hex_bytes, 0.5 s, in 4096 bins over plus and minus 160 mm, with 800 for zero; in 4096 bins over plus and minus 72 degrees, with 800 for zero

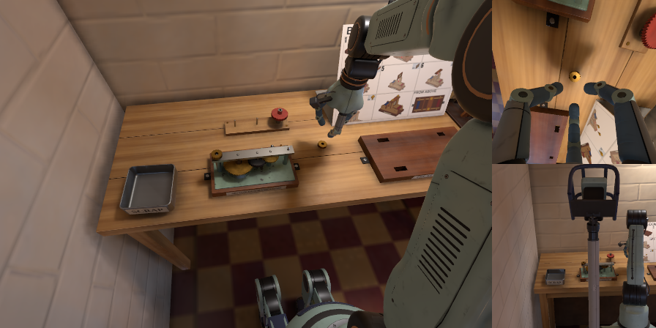R 247 476 450, -1 100 1, 18 -1 98, 36, tips 0 -28 146, 23 13 146, -21 13 146. Base. Camera 575, 0 83 56, 100 0 0

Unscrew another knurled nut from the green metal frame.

BBD5D55A380A7FCB54B51800800800800800800800800800800800800
